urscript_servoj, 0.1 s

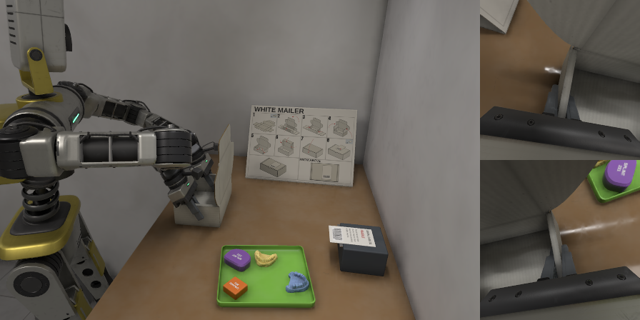R joints 89 6 -118 104 56 -81 129, 419 -23 43, 46 -19 -87, -36 -93 1, 9. L joints 54 49 -77 103 47 -57 38, 502 180 23, 46 -18 -87, -36 -93 1, 9. Torso joints 472. Base. Camera 336 -946 641, 21 89 -41, 97 -23 -1
servoj([1.5468, 0.1125, -2.0659, 1.8106, 0.9744, -1.4074, 2.2541]) # right
rq_move(235) # right
servoj([0.9482, 0.8551, -1.3407, 1.7930, 0.8166, -0.9906, 0.6674]) # left
rq_move(234) # left
set_torso([0.472])
set_base([0.000, 0.000, 0.0000])

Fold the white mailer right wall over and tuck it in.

servoj([1.5394, 0.1154, -2.0712, 1.8107, 0.9542, -1.4003, 2.2650]) # right
servoj([0.9396, 0.8551, -1.3440, 1.7878, 0.7975, -0.9791, 0.6725]) # left
rq_move(255) # left
